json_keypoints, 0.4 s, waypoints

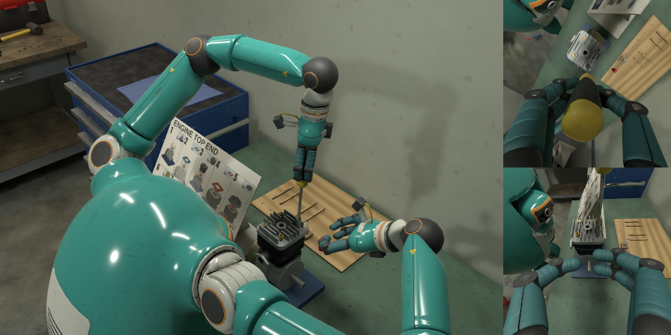R 319 -217 287, -7 83 -56, 100 7 -1, 16, tips 0 -17 129, 12 16 130, -12 16 131. L 346 -111 387, -5 1 -100, 85 53 -4, 15, tips 0 16 145, 12 -19 146, -12 -13 146. Base. Camera -285 -659 1017, 52 61 -60, 76 -65 0
{"right": {"points": [327.3, -316.3, 354.4, 301.5, -218.4, 287.6, 336.9, -215.8, 287.2], "thumb": [0.0, -16.9, 129.2], "index": [11.5, 15.5, 130.3], "middle": [-11.5, 15.9, 130.5]}, "left": {"points": [352.2, -112.5, 507.2, 360.7, -101.6, 386.8, 331.5, -119.9, 388.0], "thumb": [0.0, 16.2, 144.8], "index": [11.5, -18.5, 145.9], "middle": [-11.5, -12.5, 145.9]}, "base": [0.0, 0.0, 0.000]}

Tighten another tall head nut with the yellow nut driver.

{"right": {"points": [327.5, -316.4, 354.5, 301.6, -218.4, 287.7, 337.1, -215.9, 287.2], "thumb": [0.0, -17.7, 129.3], "index": [11.5, 15.9, 130.2], "middle": [-11.5, 16.0, 130.5]}, "left": {"points": [351.7, -115.5, 505.4, 355.6, -108.0, 385.3, 337.2, -116.3, 385.8], "thumb": [0.0, 1.0, 138.7], "index": [11.5, -1.8, 139.2], "middle": [-11.5, -6.6, 143.9]}}
